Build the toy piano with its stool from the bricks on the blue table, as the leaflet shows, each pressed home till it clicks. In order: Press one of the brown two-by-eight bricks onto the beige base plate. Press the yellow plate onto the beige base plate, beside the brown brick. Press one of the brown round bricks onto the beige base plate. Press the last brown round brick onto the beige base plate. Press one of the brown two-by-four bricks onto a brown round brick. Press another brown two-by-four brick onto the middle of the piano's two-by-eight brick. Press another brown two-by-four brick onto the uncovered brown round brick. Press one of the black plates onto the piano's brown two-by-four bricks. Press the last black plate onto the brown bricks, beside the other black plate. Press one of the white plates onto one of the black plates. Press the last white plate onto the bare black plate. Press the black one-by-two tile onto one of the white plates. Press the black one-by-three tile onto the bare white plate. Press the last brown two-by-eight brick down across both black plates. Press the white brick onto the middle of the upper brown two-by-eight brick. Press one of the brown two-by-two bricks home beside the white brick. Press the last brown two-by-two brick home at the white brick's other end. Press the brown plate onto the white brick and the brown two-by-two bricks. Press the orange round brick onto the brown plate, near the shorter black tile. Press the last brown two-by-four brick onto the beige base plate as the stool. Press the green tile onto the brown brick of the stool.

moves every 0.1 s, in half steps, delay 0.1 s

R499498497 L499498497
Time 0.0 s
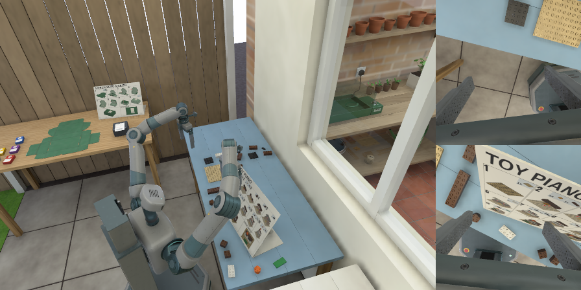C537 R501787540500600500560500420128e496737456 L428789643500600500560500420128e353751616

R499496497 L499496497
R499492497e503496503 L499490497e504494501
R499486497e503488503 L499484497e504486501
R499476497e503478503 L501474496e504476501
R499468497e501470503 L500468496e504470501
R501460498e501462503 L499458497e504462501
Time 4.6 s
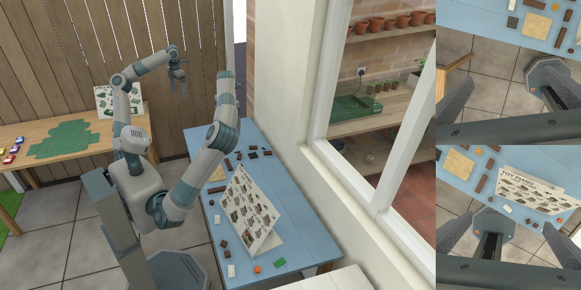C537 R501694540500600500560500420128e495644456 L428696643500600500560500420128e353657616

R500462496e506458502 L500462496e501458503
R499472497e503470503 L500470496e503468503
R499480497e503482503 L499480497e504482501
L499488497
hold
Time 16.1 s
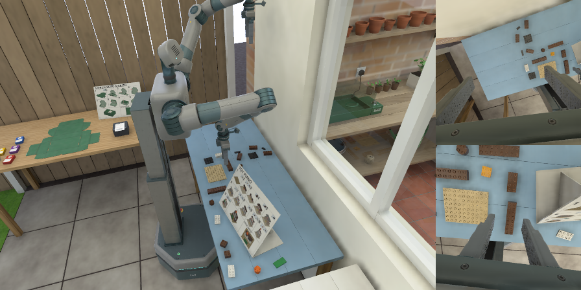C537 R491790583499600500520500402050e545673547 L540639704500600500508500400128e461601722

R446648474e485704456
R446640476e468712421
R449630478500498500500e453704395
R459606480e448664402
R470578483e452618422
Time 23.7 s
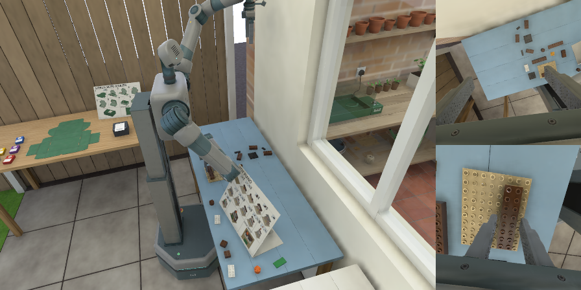C537 R466831617500600500403500475041e499763539 L540639704500600500508500400128e462601721

R498498498500500500460
hold
hold
hold
R498502498
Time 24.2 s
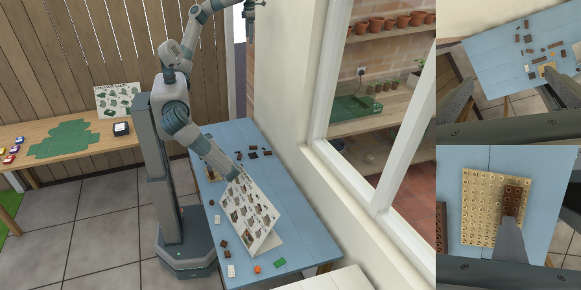C537 R466831617500600500403500475000e499763539 L540639704500600500508500400128e462601721

R498508498
R498518498
R500530498
R500538498
R499540496
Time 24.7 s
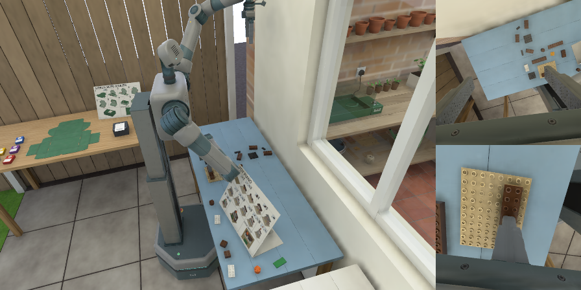C537 R465833617500600500403500475000e499763539 L540639703500600500508500400128e462601722

R499538496
R499536496
hold
hold
hold
R503500495500494500500
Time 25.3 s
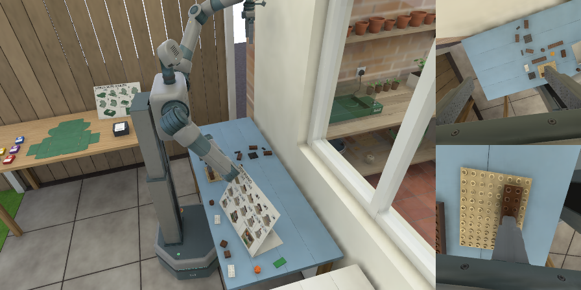C537 R465833617500600500403500475000e499763539 L540639704500600500508500400128e462601722

R513468495500484500540
R541452490500462500540
R567444487500438500540
R586462481500420500512
R592476482500410500500
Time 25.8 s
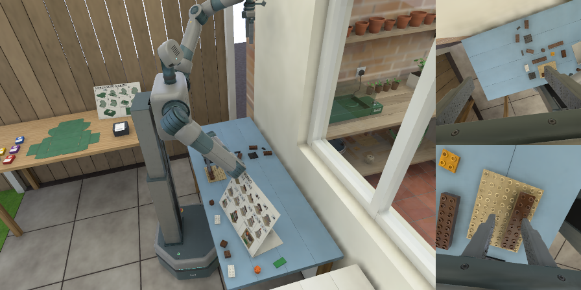C537 R473826616500600500412500452049e507757539 L540639704500600500508500400128e462601721

R593486484500406500500
R593492484500404500500
R593498486500404500500
R595500483500404500500
R595506483500410500500
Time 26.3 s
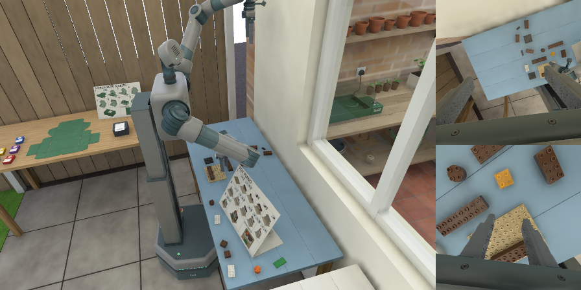C537 R495824612501600500470500405049e527734537 L540639704500600500508500400128e462601722

R588512483500420500500
R569522486500438500500
R545526491500456500500
R522520496500476500500
hold
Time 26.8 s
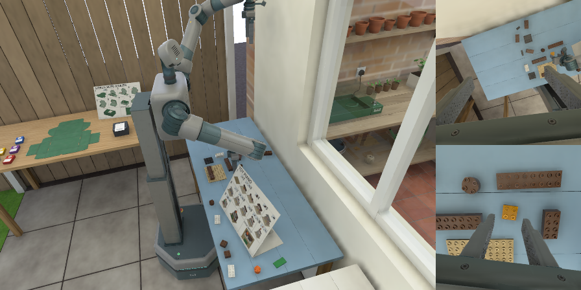C537 R509829610500600500513500401049e533725537 L540639704500600500508500400128e462601722

hold
hold
hold
R499520494500504500500
R498538492500508500500
R498550492
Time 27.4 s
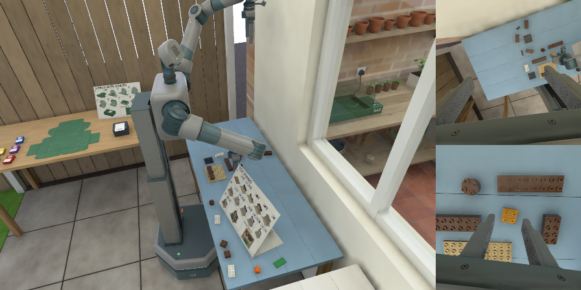C537 R509832609500600500512500401049e532727537 L540639704500600500508500400128e462601722

R499544496
R500532498
R498524498
R498516498
R500510498500500500460
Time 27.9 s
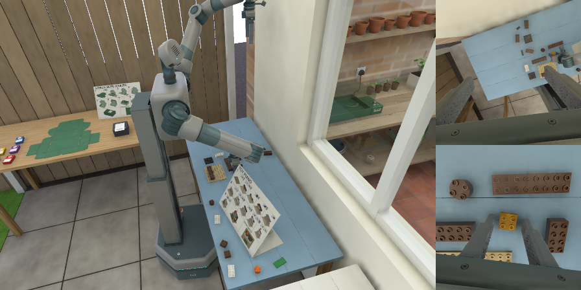C537 R509839609500600500511500401049e530731537 L540639704500600500508500400128e462601722

R500504498500500500460
R500502498500500500460
hold
hold
hold
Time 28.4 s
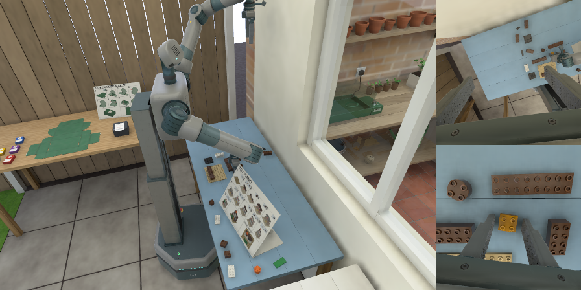C537 R509840609500600500511500401034e529732538 L540639704500600500508500400128e462601722

R498498498500500500490
R498498498500500500490
R498496498500500500490
R496480499
R488464500
R457446509500496500500
R422440517500490500500
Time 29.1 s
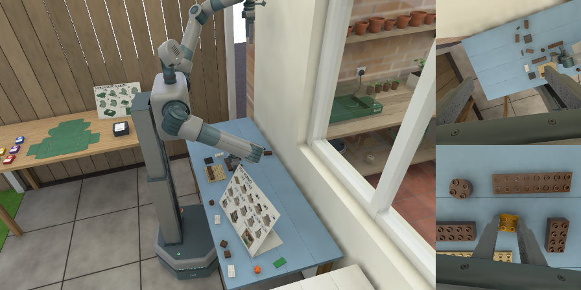C537 R509838609500600500511500401031e530730537 L540639704500600500508500400128e462601722

R387442528500486500500
R372452531500484500500
R370466532500486500500
R379480528500486500500
R404500521500490500500
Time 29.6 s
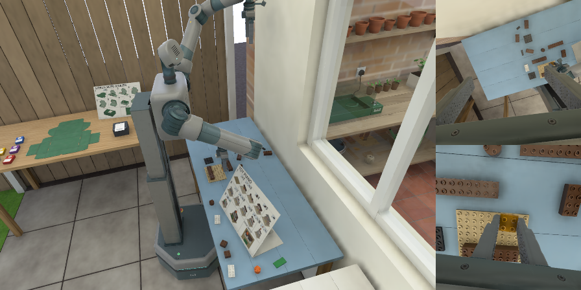C537 R488827615500600500519500402031e528731546 L540639704500600500508500400128e462601722

R427516514500492502500
R459526508
R478526502
R494518499
hold
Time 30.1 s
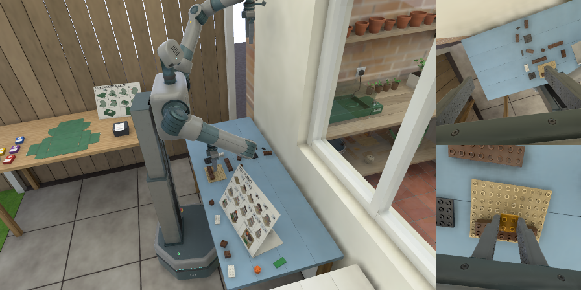C537 R473829618500600500525500403031e523737554 L540639704500600500508500400128e462601721

hold
hold
R500504498
R502512500
R502520498
R500524498
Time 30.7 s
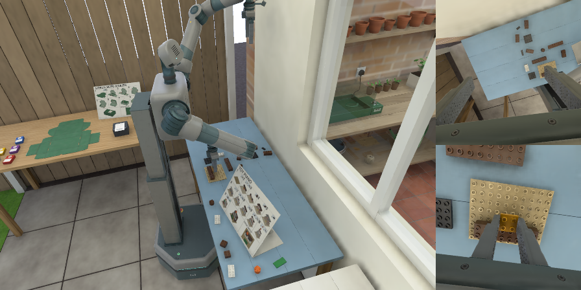C537 R473831618500600500525500403031e522738554 L540639704500600500508500400128e462601722

R497522496
R496520499
R496516499
R496514499
R498512498
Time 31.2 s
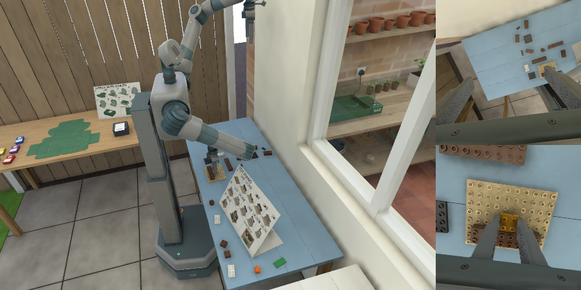C537 R473836618500600500525500403031e520740554 L540639704500600500508500400128e462601722

R498510498
R500502498
R500498498
hold
hold
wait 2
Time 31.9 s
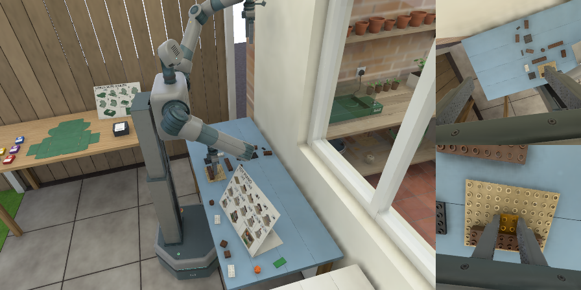C537 R473838618500600500525500403031e520741554 L540639704500600500508500400128e462601721

R498498498500498500511
hold
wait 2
R498492498
R500480498
R500476498
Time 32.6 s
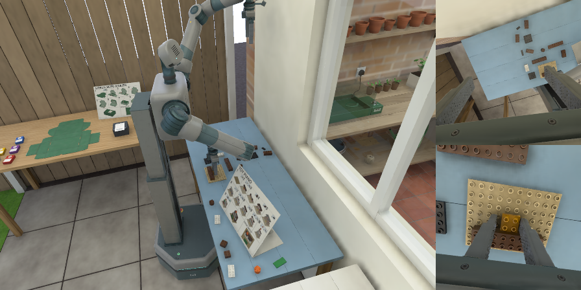C537 R473837618500600500525500403042e520741554 L540639704500600500508500400128e462601721

R500482498
hold
hold
R498498498
R498498498500500500460
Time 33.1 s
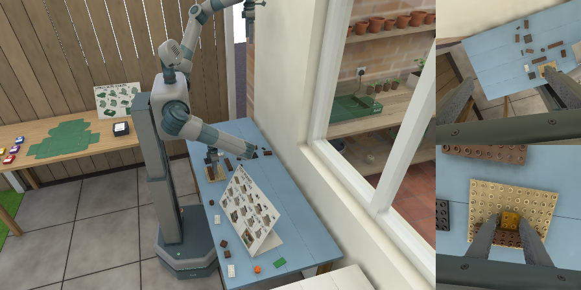C537 R473834618500600500525500403042e521739554 L540639704500600500508500400128e462601721

R498498498500500500460
R498498498500500500464
hold
R500504498
R500512498
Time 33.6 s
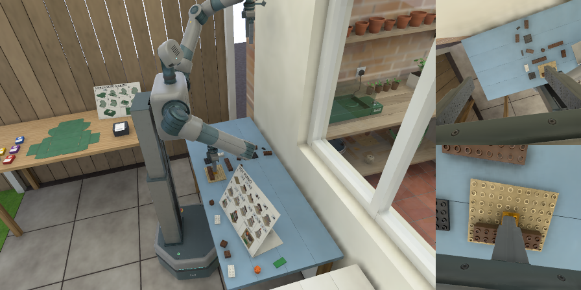C537 R473834618499600500525500403000e521739554 L540639704500600500508500400128e462601722

R500520498
R497522496
R497522496
hold
hold
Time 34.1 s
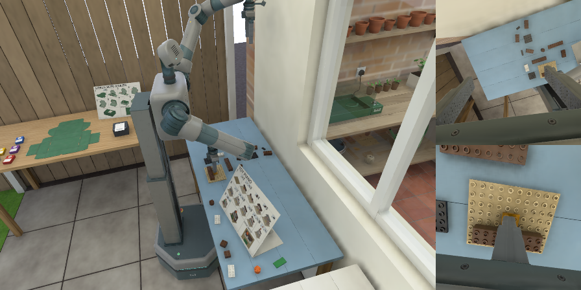C537 R473836618500600500525500403000e520740554 L540639704500600500508500400128e462601722

hold
R497486496 L496518491500498500460e507516513
R498458490 L492542481500498500460e508534529
R496438458500496500500 L489580465500496500460e512558549
R494434418500492500540 L484610452500494500462e511566555
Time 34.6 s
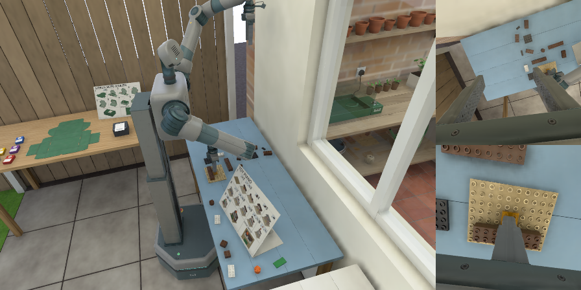C537 R473833618500600500525500403000e521739554 L539644702500600500509500400087e462603723

R491452373500488500540 L481634443500492500500e515576556
R491468343500484500540 L479644437500490500500
R490484327500480500515e522480363 L479650435498488500500
R490490325500478500500e497498331 L479652437498488500500e525568536
R488496325500478500500e461522294 L479654437498486500500e532566528
